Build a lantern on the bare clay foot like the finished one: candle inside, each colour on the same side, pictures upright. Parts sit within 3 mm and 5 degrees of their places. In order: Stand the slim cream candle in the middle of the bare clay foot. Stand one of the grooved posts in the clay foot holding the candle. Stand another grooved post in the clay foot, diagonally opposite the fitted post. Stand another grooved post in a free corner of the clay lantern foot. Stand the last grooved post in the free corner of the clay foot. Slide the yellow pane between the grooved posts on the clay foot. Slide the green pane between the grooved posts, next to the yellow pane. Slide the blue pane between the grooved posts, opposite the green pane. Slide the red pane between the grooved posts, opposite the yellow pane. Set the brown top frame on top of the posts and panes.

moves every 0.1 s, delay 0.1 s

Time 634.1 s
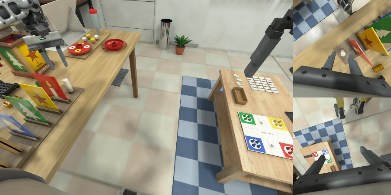C548 R560536297500600500404500528110e611494247 L407577365513597479412502453040e395525305 E516548

L493531505
L500524500500499500500
L503514499
hold
hold
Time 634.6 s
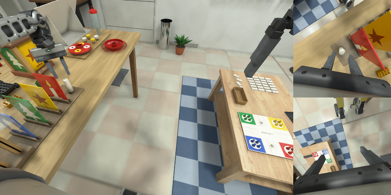C548 R560536297500600500404500528110e611494247 L402591368514596478414500448040e400530309 E516548

hold
hold
L501507498
L502515497501500500500
L503522495e494504495
L504524494
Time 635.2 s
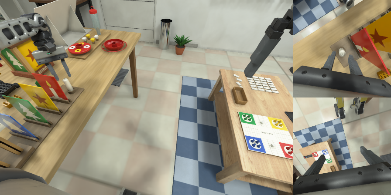C548 R560536297500600500404500528110e611494247 L403594367514597478414500448040e399531308 E516548

L503520495
L502514497
L501507499
hold
hold
